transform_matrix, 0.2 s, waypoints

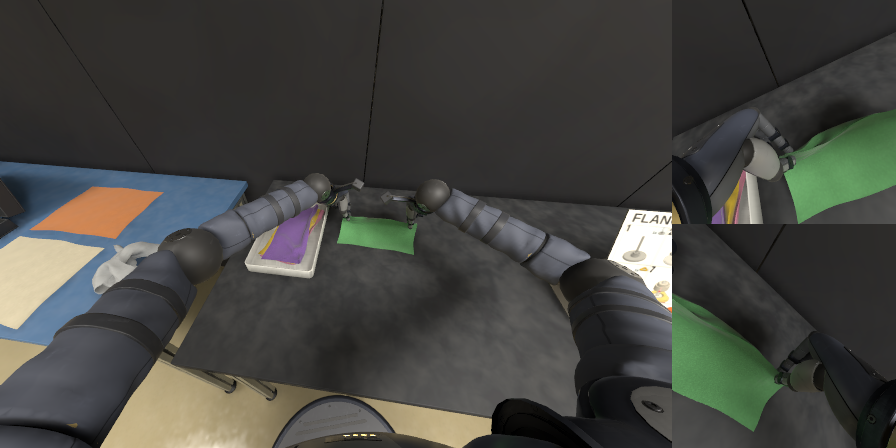R 598 -320 61, -3 -8 -100, 95 -30 0, 0, tips 14 40 126, 17 52 126, 6 45 63, -10 43 56, -22 42 51. L 674 -131 55, -9 -30 -95, -96 29 -1, 0, tips 15 -29 124, 18 -44 123, 7 -45 63, -10 -43 56, -22 -42 51. Base. Head -8 46. Camera 130 -12 581, 69 -10 -72, -14 -99 0
right matrix: 0.298 0.954 -0.029 0.598 0.951 -0.299 -0.082 -0.320 -0.087 -0.003 -0.996 0.061; gripper: 0.000; thumb: 0.014 0.040 0.126; index: 0.017 0.052 0.126; middle: 0.006 0.045 0.063; ring: -0.010 0.043 0.056; little: -0.022 0.042 0.051
left matrix: -0.282 -0.956 -0.087 0.674 -0.907 0.295 -0.302 -0.131 0.314 -0.006 -0.949 0.055; gripper: 0.000; thumb: 0.015 -0.029 0.124; index: 0.018 -0.044 0.123; middle: 0.007 -0.045 0.063; ring: -0.010 -0.043 0.056; little: -0.022 -0.042 0.051
base: 0.000 0.000 0.000
head: -0.141 0.802

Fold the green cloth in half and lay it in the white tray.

right matrix: 0.306 0.952 -0.030 0.588 0.948 -0.307 -0.082 -0.317 -0.087 -0.003 -0.996 0.079; thumb: 0.018 0.067 0.115; index: 0.022 0.027 0.114; middle: 0.006 0.045 0.062; ring: -0.011 0.043 0.056; little: -0.021 0.041 0.052
left matrix: -0.294 -0.950 -0.102 0.664 -0.899 0.311 -0.307 -0.128 0.324 0.001 -0.946 0.074; thumb: 0.017 -0.049 0.118; index: 0.022 -0.027 0.114; little: -0.021 -0.042 0.051
